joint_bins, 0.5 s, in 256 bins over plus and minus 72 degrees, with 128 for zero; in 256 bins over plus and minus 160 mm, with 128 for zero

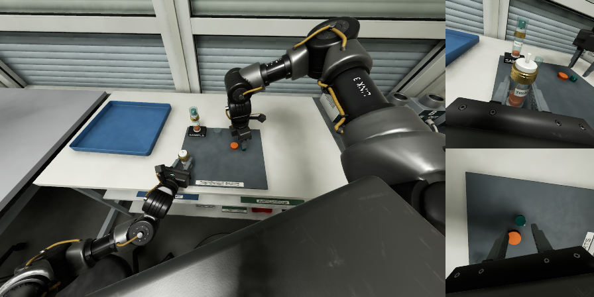R joints 102 27 -120 106 -73 2 79, 500 -259 866, 0 -16 -99, -100 4 0, 47. L joints 32 27 -87 117 43 -38 -157, 498 4 860, 81 -55 -21, -56 -83 1, 36. Torso joints 703. Head -20 53. Camera 120 -25 1391, 57 -21 -80, -35 -94 0

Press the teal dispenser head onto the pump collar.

125 129 127 126 127 127 136 108 128 128 128 128 128 128 128 3 128 128 128
